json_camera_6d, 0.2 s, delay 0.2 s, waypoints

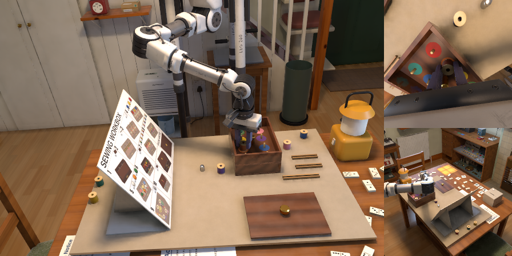R 182 55 1127, 9 83 56, -87 -21 45, 27. Base. Camera 789, -9 -82 -56
{"arm": {"position": [0.182, 0.055, 1.127], "rotation": [-0.489, 0.522, -0.699, -0.868, -0.209, 0.451], "gripper": 0.027}, "base": [0.000, 0.000, 0.000]}

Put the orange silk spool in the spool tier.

{"arm": {"position": [0.182, 0.056, 1.127], "rotation": [-0.479, 0.528, -0.701, -0.873, -0.200, 0.446], "gripper": 0.034}, "base": [0.000, 0.000, 0.000]}
